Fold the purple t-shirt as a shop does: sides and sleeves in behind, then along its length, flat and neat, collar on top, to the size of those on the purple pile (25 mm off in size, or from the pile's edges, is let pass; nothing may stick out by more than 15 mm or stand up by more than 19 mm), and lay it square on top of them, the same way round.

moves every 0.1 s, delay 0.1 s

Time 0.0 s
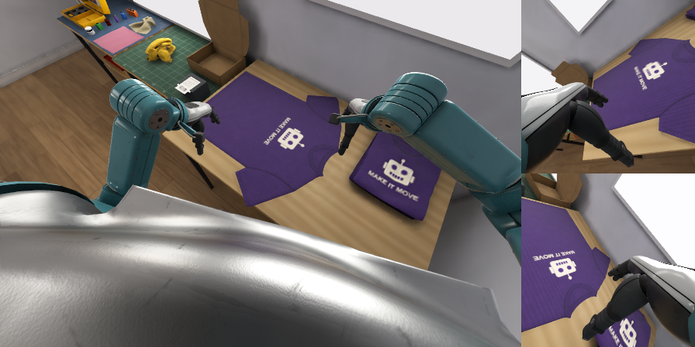C564 R559599327500600500528500596096t515488623i521606624m504606625e610571263 L463605332500600500472500404096t515512623i521394624m504394625e416604272 E516564

hold
B501503499
B503509495
B506518489
B509528483
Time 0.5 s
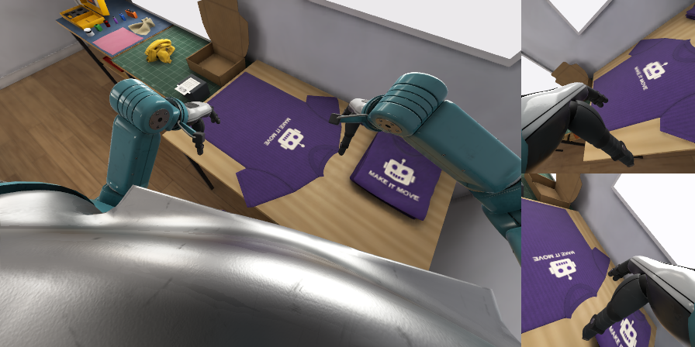C564 R559599328500600500528500596096t515488623i521606624m504606625e610571263 L463605332500600500472500404096t515512623i521394624m504394625e416604272 E516564

B512537478
B515544474
B518550471
B520556468
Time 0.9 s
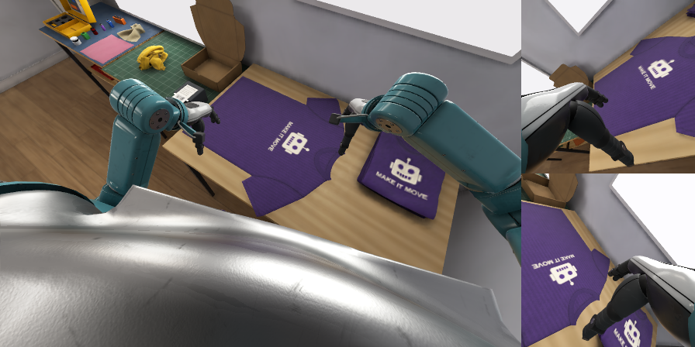C564 R559599328500600500528500596096t515488623i521606624m504606625e612571263 L463605332500600500472500404096t515512623i521394624m504394625e418604270 E516564

B521560465
B522563463
B522564462
B522564462
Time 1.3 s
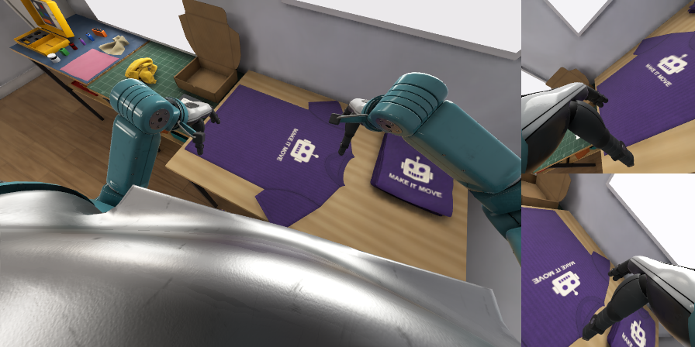C564 R559599328500600500528500596096t515488623i521606624m504606625e613571263 L463605332500600500472500404096t515512623i521394624m504394625e418604269 E516564

B522563462
B522560464
B520556467
B518551470
